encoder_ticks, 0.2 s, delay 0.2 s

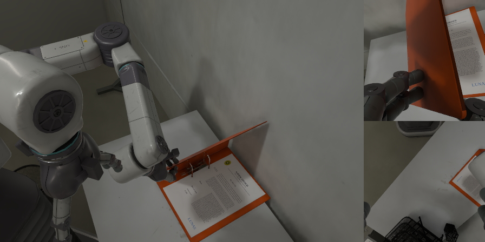R joints 136 11 -96 84 130 -97 -16, 489 38 1302, 0 0 -100, 0 100 0, 126, tips 0 -75 146, 12 74 147, -12 74 147. L joints 100 50 -100 107 -121 104 -3, 522 319 1005, 24 58 -78, 59 -72 -35, 0, tips 0 9 145, 12 -8 147, -12 -7 146. Torso joints 290. Camera 701 -109 1736, -22 62 -75, 95 32 -1
3593,2172,961,3007,3525,950,1864,126,0,-75,146,12,74,147,-12,74,147,3181,2618,907,3261,666,3235,2017,0,0,9,145,12,-8,147,-12,-7,146,290

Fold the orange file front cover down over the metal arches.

3591,2171,960,3009,3524,951,1864,126,0,-75,146,12,74,147,-12,74,147,3165,2422,807,3094,633,3257,1939,0,0,0,142,12,-2,144,-12,-3,144,291
